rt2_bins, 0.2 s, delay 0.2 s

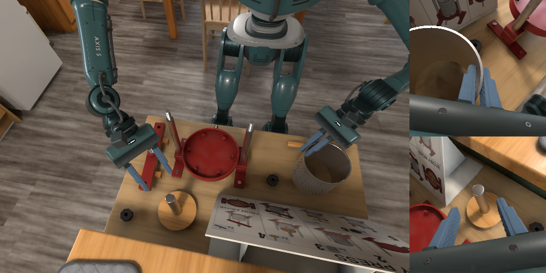R 639 -232 949, 47 56 -69, 77 -64 0, 56. L 471 140 884, 45 -56 -70, -77 -63 1, 8. Base. Camera 806 -61 1472, -49 -13 -86, -19 98 -4

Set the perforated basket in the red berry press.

0 128 128 128 128 128 128 124 145 115 158 128 128 128 255 128 128 128
